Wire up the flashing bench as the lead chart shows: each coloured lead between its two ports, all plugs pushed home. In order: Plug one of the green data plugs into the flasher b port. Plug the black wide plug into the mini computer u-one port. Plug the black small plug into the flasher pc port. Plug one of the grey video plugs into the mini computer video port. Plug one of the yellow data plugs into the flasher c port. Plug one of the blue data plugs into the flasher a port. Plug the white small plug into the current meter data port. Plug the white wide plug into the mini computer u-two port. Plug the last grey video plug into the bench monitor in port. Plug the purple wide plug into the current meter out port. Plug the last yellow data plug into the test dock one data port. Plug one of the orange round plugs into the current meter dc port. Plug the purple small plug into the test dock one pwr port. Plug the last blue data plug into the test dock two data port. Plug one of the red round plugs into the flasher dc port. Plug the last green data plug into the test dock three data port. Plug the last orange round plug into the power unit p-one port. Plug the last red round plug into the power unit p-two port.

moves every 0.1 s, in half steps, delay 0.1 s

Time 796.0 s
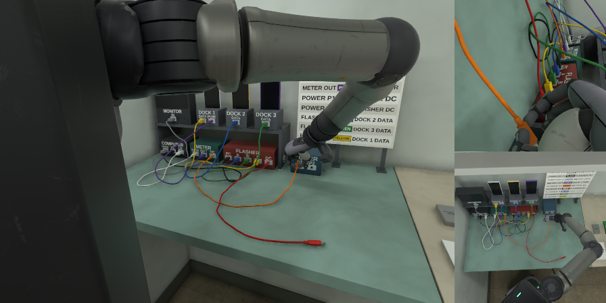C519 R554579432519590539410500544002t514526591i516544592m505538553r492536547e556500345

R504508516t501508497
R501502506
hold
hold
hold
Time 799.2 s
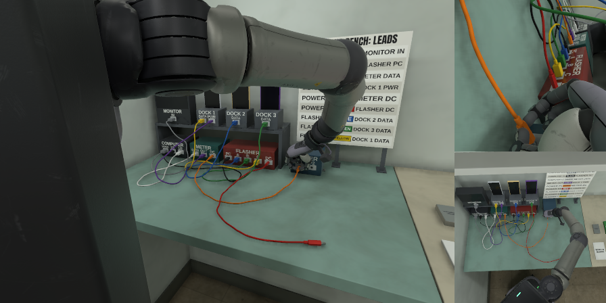C519 R558587443516594530411500545002t515527591i516544592m505538552r492536547e550505363

R501496506525500487500t502524484i505479480
R502494508535500481500i506479480
R503494505538500482500t502525483
R504492507528500485500
hold
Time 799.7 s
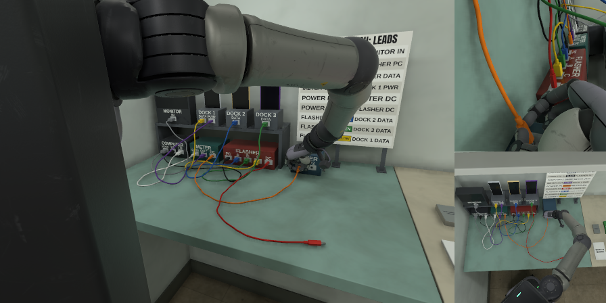C519 R558587443522587544411500545002t515527591i516543592m505538552r492536547e552505358

hold
hold
hold
R506490508
R508490511
R511488512
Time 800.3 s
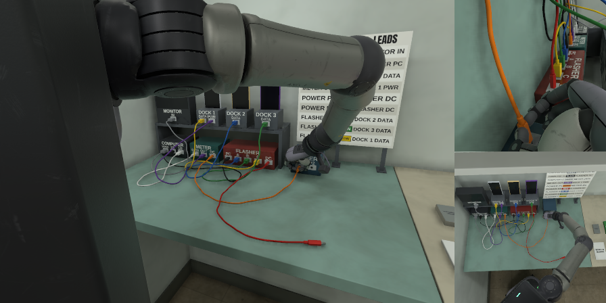C519 R558587443525584549410500544002t516527591i516544592m505538552r492536547e553505357

R512490514
R512490514
R513492516
hold
hold
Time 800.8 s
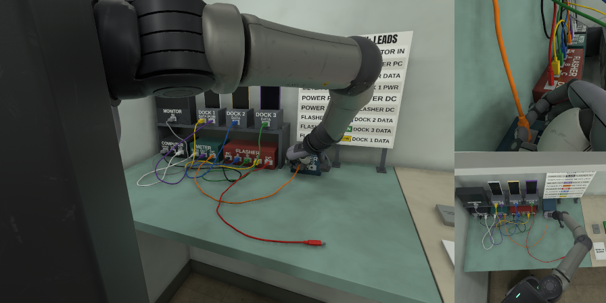C519 R559586445525583549410500544001t516527591i516544592m505538552r492536547e552505358

hold
R505494504t500523484i505479481
R502496499t499520488i505482485
R500496496t498517490i504483487
R496498493t497516491i503485488
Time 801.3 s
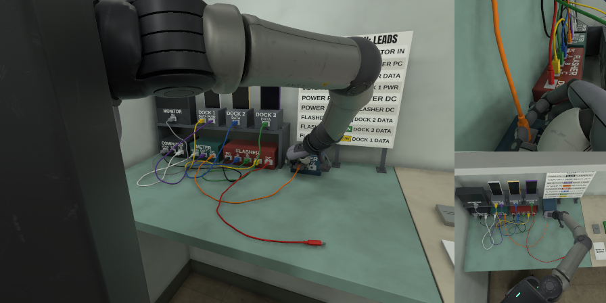C519 R559586445525583550410500544001t516527591i516544592m505538552r492536547e552505358

R496498493t497514492i503486489
hold
Rt499513493i503487490
hold
Rt500512494i503488491
Ri503488491
Rt500506497i502494496
Rt500501500i500499500
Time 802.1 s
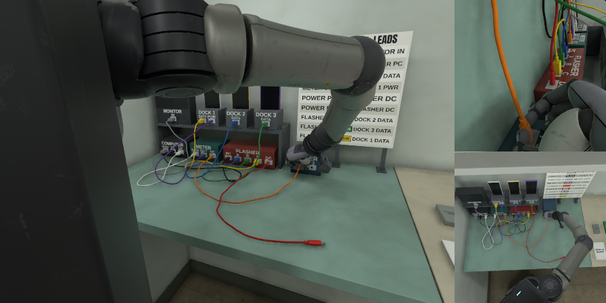C519 R559586444525583550411500545002t513527591i516544592m505538552r492536547e553504356

Rt500498500i500502500
R496496497t500497500i498503500
Rt500496499i499504499
Rt500494499i498509499m500499502r500499502
Rt501497500m500500505r500499504
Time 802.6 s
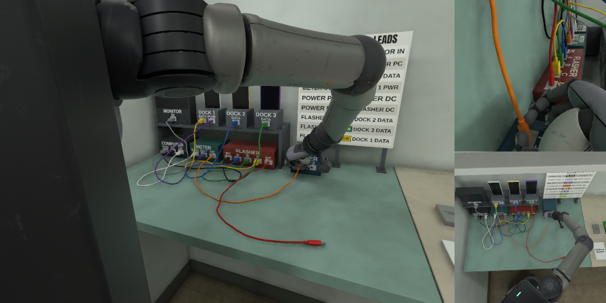C519 R558586444525583550411500545006t513523591i516547592m505538552r492536547e553504356

Rt501502500m500500506r500499504
Rt501504500m500500505r500499505
Rm500500504r500499504
Rm500499504r500499504
hold
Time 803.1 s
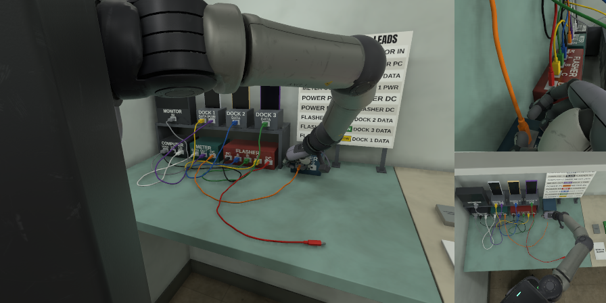C519 R558586444525583550411500545010t514523591i514555592m505537559r492534553e553504356

hold
R491476487
R484456470
R470436443
R460428419
R449430398
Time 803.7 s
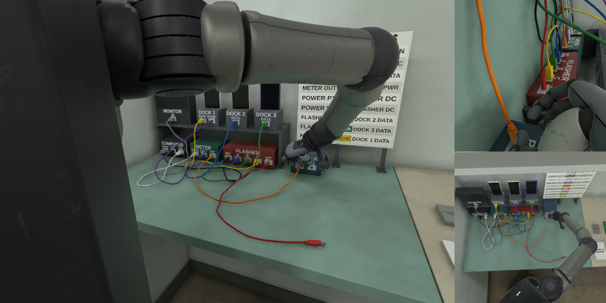C519 R557581440525583550411501545009t514524591i514555592m505536562r492534555e555501350

R442438386t500498500i500502500
R439444379e498442379
R435450376e488434387
R437452379e479430396
R440456385e472438399
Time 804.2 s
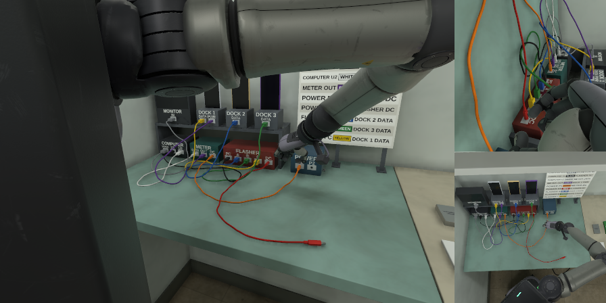C519 R546569418526583550411500545012t514522591i514557592m505537562r492534555e558492324

R448462401e470450412
R458470420e471462427
R471482450e479480452
Re490490476
hold
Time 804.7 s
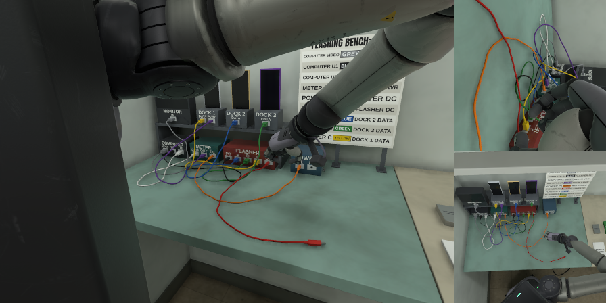C519 R537562399526583550411501545012t514522591i514557592m505537562r492534555e552482308

hold
hold
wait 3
R499500503
hold
hold
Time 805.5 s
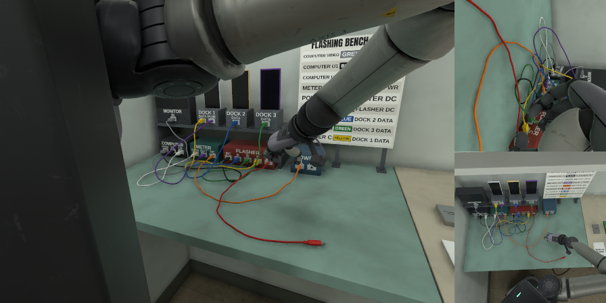C519 R536561398525583550411500545012t514522591i514557592m505537562r492534555e552482307

hold
hold
R495500503500502504500
R490500507501508511500
R482500516500518522500
R474500527500528534500
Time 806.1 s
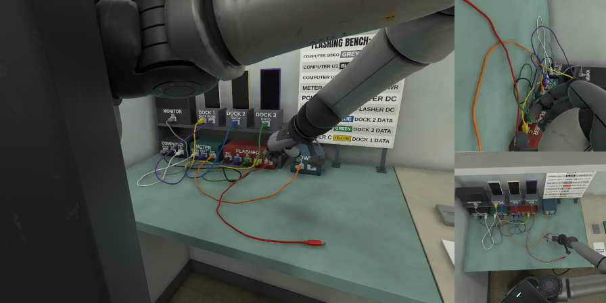C519 R536562398524584550412497547012t514522591i514557592m505537562r492534555e552483307

R461500538498540548500
R453500547497550563500
R446500557493558578500
R441498565488566590500
R438498571482574600500
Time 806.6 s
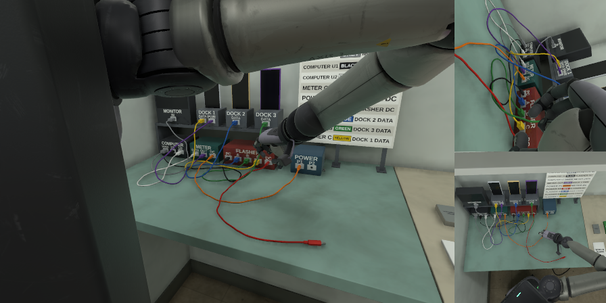C519 R527562407503590543437468571012t514522591i514557592m505537562r492534555e554489310

R434500573472580607500
R432504574464584613500
R432510572455586616500e509554574
R432516569444590617500e507546582
R436524558435592613500e503532591
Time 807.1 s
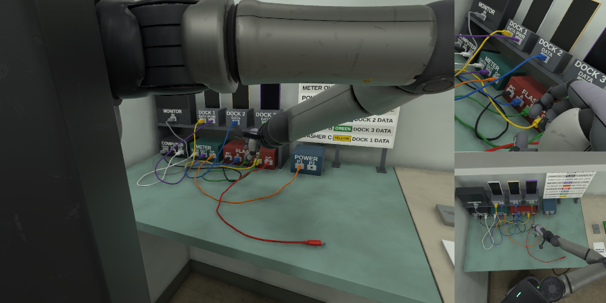C519 R513563421456583534515469594012t514522591i514557592m505537562r492534555e557500322

R441530547425596607500e500514595
R451536532419602595500e495500598
R464540514412608582500e490480598
R487542496409616568500
R512538480412624553500e487452583
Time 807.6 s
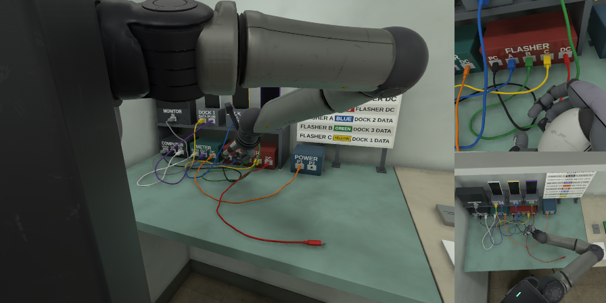C519 R501569429429560538569546556012t514522591i514557592m505537562r492534555e557504341

R539530471422630536500
R561516466434634521500
R577504457445634506500
R588490452454634495500
R593480440462632484500e470398550
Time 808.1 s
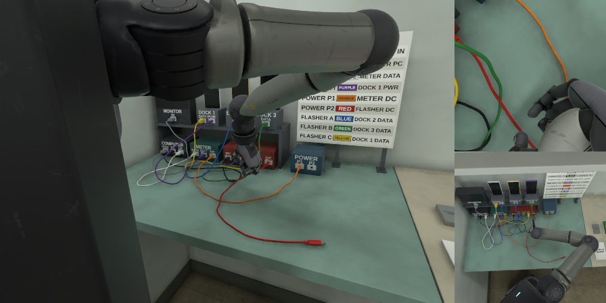C519 R513574423462571559563567461012t514522591i514557592m505537562r492534555e554496353

R590472421465630476500e463374551
R593464388463626463500e458356545
R597456348454620456500e459366521
R569466322450592461500e465400507
R538476318446564470500e469426505
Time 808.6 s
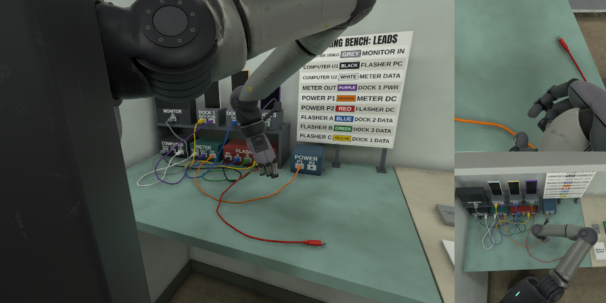C519 R531570404523587545518541411012t514522591i514557592m505537562r492534555e549478360

R520478327448546478500e472442503
R511474345452536482500e476452501
R506470366460532485500e480462497
R502472388466528486500e482468500
R499476412474522489500e487478498
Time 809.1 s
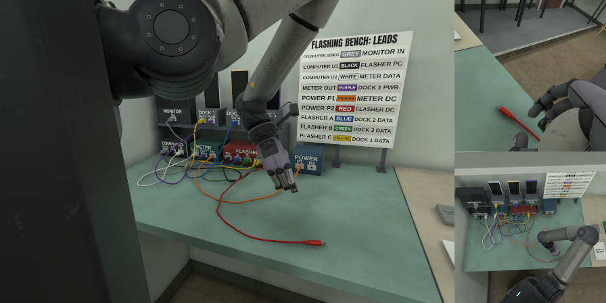C519 R537564370545589505492510401012t514522591i514557592m505537562r492534555e544465360

R498480440480516492500e489484501
R498488465e495492498
Re496496502
hold
hold
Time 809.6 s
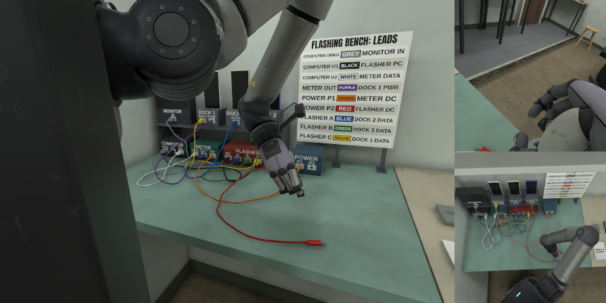C519 R537561360549587492483500401012t514522591i514557592m505537562r492534555e542462359

hold
R497520499e499514519
R499544498e497530538
R499572498e504558547
R500588500
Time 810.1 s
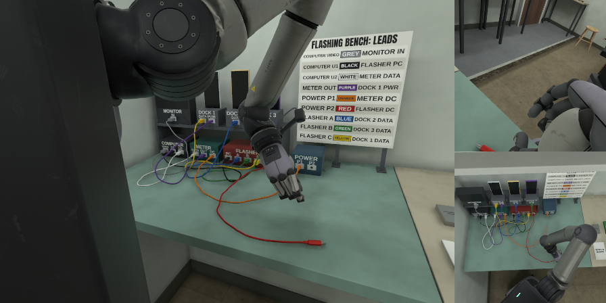C519 R537565360549587491483500401012t514522591i514557592m505537562r492534555e541463362

R497588499
R497574499
R496548497
R497524499
hold
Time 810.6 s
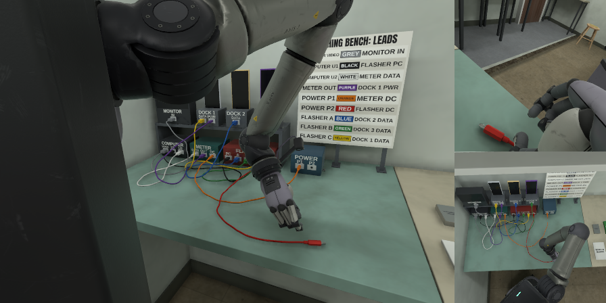C519 R537580360549587491483500401012t514522591i514557592m505537562r492534555e544478369

hold
hold
R512512496500496500500i500499500
R523528492500494500500t500501500
R531546490499492498500
R529554491499492498500
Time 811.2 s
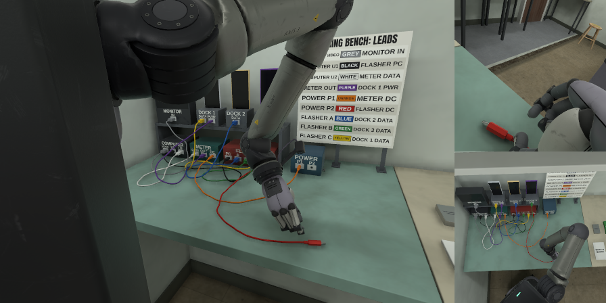C519 R538583359549587492484500401012t514522591i514556592m505537562r492534555e544480369

R519552493
R509542495
R503526496
hold
hold
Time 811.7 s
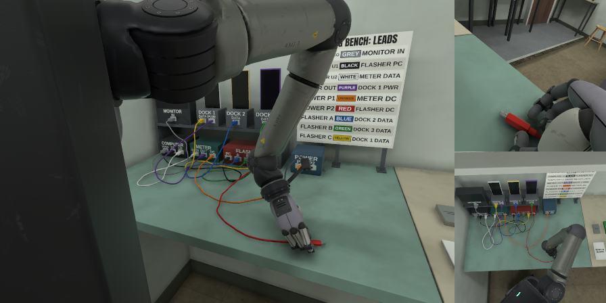C519 R543592358550586493488499401011t514523591i514556592m505537562r492534555e545488371

hold
R498500501
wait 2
Rt500504500i500495500
hold
Ri501495500
Ri501495500
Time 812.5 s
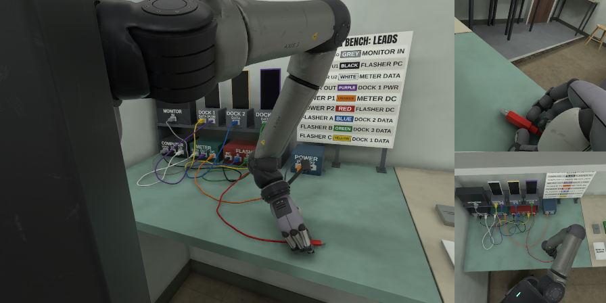C519 R543592358550587494488500401006t515526590i515552592m505537562r492534555e545488371

Rt500502500i501495500
Rt499498500i500495500
Rt499497500i500495500
Rt500501499i500498498
Rt501506498i501496497m500500498r500500498
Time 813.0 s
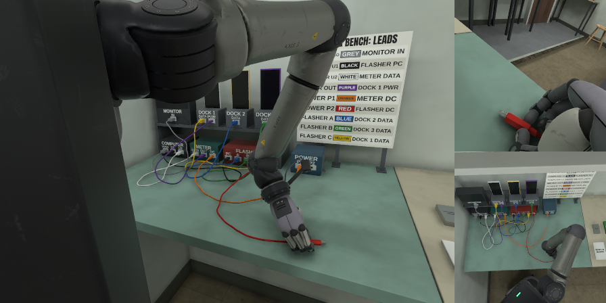C519 R543592358550587494488500401004t515525590i515546592m505536562r492534555e545488371

Rt501509496i501495496m500500497
R497496499t500505498i500498499r500500497
R497492499t500503499m500500497
R497484499m500500497r500500498
R500478500r500500498
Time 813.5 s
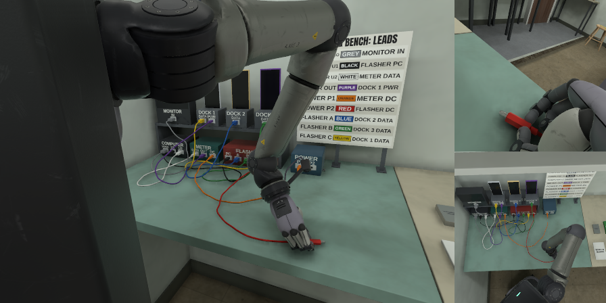C519 R542592358550587494488500401001t515528590i516546591m505537558r492534552e545488371

R500474500m500500497r500500498
R500472500
R497474499500500500500
R497476499t501504499i501497499m500501499r500501499
R497482499
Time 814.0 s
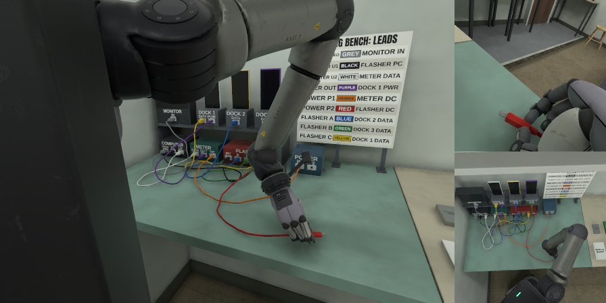C519 R543587358549587494488500401001t515528590i516546591m505537555r492534550e545483370

hold
hold
hold
hold
R503492514502492499500t500506497i500494497r500501499
R507486530504482500500t501507497i501493497m500500499
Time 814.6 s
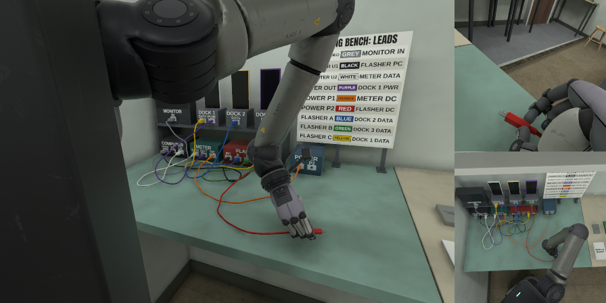C519 R543586358549587494488500401002t515528590i516547592m505538554r492535549e545481369

R513476550509470500500r500501498e488474506
R517470563512464501500t501508496i501493497e488466502
R519470571513458500500m500500499
R522472577513454500500
R523478578512452501500
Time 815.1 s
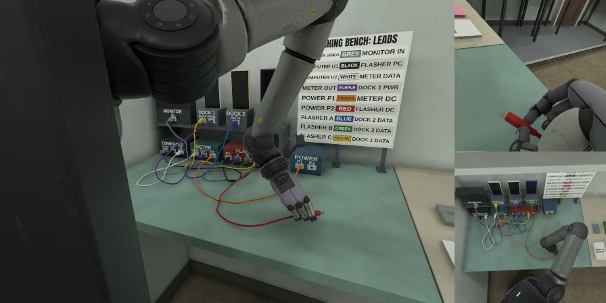C519 R546581370549587510510506401001t515528590i516546592m505538553r492536547e543476370

R525484582513452502500
R525490582513454502500
R525494582513454504500
R525496582513452504500
R525498582513452507500
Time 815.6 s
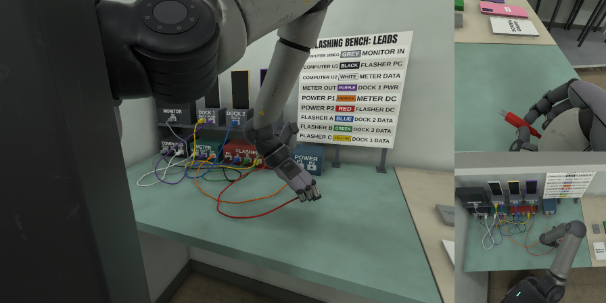C519 R550579387540586532541515410001t515528590i516546592m505538553r492536547e539472372

R525498582513452507500
R527498581511452508500
R527500581511452508500
R527500581509452509500t501509495i502493496
R527502583509452509500t501511494i502491495
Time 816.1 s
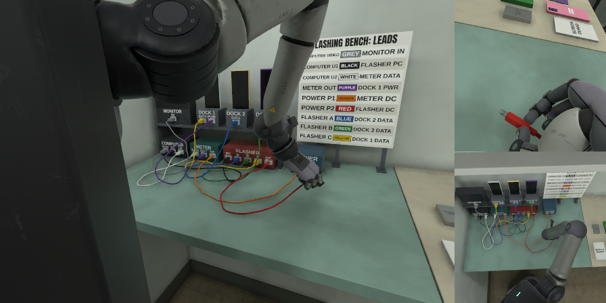C519 R555579404522584549567524429001t515528590i516546592m505538553r492536547e539470371

R528504584509454509500t501512493i502490494
R530508588509456509500t501514493i501488493
R530512588507458510500t502515491i502487492
R529518582506468508500t502517490i503486491
R526520568505480504500
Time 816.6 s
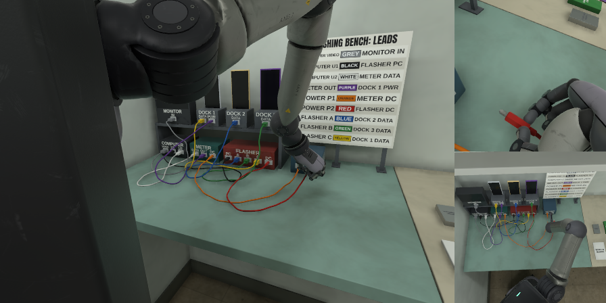C519 R560581422499582557583532454001t515528591i516545592m505538553r492536547e540472371

R517514545
hold
Rt502515491i503488492
Rt502510494i502492495r500501499
Rt501508496i501494497
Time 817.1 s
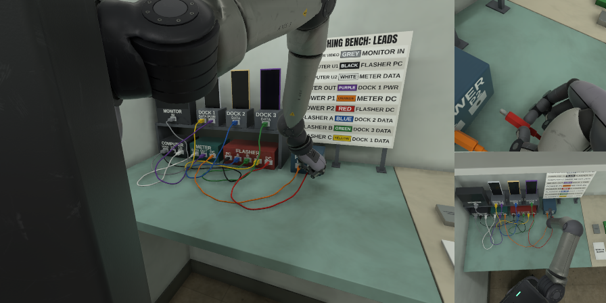C519 R563583429495581558585534460000t515528591i516545592m505538553r492536547e539477375

hold
hold
hold
R498498496
hold
